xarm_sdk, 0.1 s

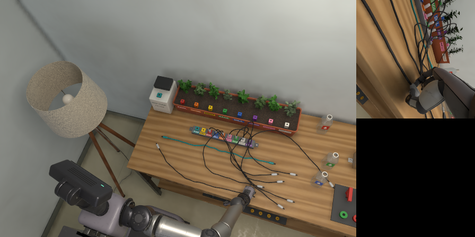R 385 -560 807, 1 -36 -93, 100 1 0, 1, tips 16 29 90, 15 48 92, 6 38 53, -8 37 47. Base. Camera 11 -541 2460, 37 28 -89, 34 -93 -15
arm.set_servo_cartesian([385.1, -560.1, 807.2, 179.9, 20.8, 90.7])
arm.set_gripper_position(14)
arm.move_thumb(16.3, 28.8, 90.4)
arm.move_index(15.4, 48.0, 91.6)
arm.move_middle(5.6, 37.5, 52.7)
arm.move_ring(-8.3, 36.6, 47.0)
base.move(0.0, 0.0, 0.0)

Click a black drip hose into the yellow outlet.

arm.set_servo_cartesian([385.2, -561.2, 801.3, 180.0, 21.1, 90.8])
arm.set_gripper_position(5)
arm.move_thumb(16.8, 39.3, 84.8)
arm.move_index(17.9, 37.0, 84.1)
arm.move_middle(5.6, 36.8, 53.2)
arm.move_ring(-8.2, 36.7, 47.0)
base.move(0.0, -0.1, 0.0)
